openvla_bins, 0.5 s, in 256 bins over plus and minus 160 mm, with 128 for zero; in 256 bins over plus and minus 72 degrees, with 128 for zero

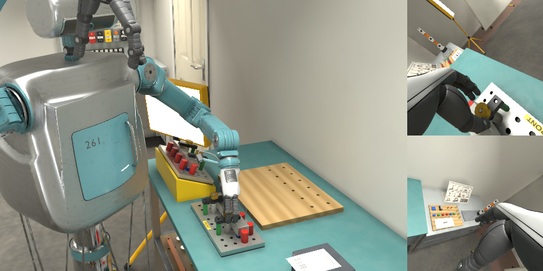R -140 -119 595, 2 93 37, 84 19 -51, 96, tips 15 -12 123, 21 106 124, 4 106 125. L 75 236 1235, 2 93 37, -18 -36 92, 45, tips 12 -14 125, 23 -74 125, 6 -74 125. Base. Camera 767, -2 -93 -37

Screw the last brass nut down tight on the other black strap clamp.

128 128 128 128 128 128 255 128 128 128 128 128 128 128 128 128 127 124 137 128 131 129 97 131 129 128 128 135 128 128 134 128 128 128 128
